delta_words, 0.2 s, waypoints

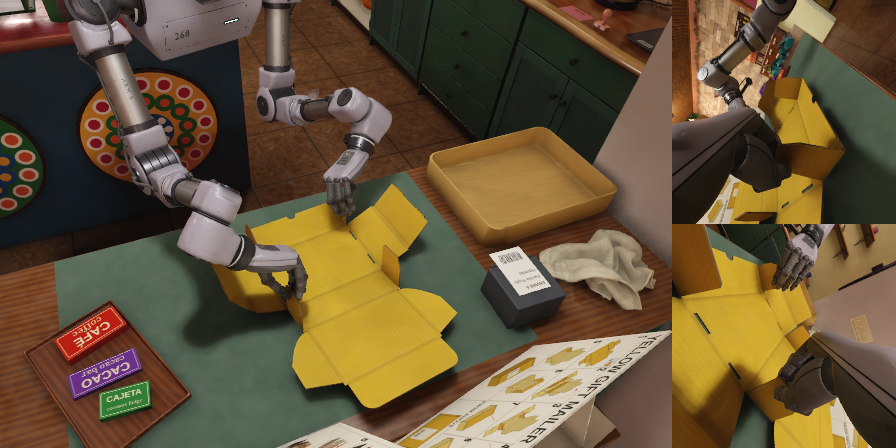R -49 820 601, 35 89 -29, 78 -10 62, 0, tips 15 40 123, 21 52 124, 5 51 126, -11 51 122, -28 48 109. L 57 827 846, 15 86 -49, 79 20 58, 0, tips 10 -40 123, 21 -49 125, 5 -54 126, -11 -47 122, -28 -49 110. Base. Camera 888, 4 72 69, 100 -5 0

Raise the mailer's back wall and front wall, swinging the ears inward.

R left 8 down 9 away 10 tipnear 5 cw 1 tipright 4t505532483i499483492m500489494r500494497l500500500 L left 1 down 6 near 6 tipaway 6 cw 1 tipleft 5t512467482i498521490m500516492r500500500l500499500 B500500500
